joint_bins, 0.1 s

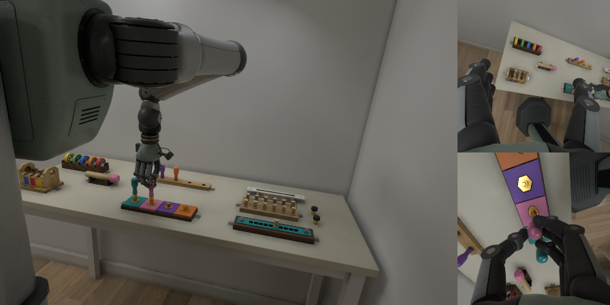R joints 95 25 -118 113 -64 -6 13, 430 -102 111, 1 0 -100, -96 29 -1, 17, tips 0 -16 144, 23 8 144, 0 19 147, -23 8 144. L joints 45 122 -28 140 -46 14 -127, 432 384 439, 62 -18 -77, 2 -97 25, 126, tips 0 76 145, 23 -74 147, 0 -74 147, -23 -74 147. Torso joints 816. Base. Camera -411 -427 520, 95 6 -30, 9 -99 9

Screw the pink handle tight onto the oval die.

124 130 134 127 123 126 169 4 128 128 128 128 128 128 128 128 128 128 128 128 128 128 128 128 128 128 128 255 128 128 128 128 128 128 128 128 128 128 128 128 128 128 128 128
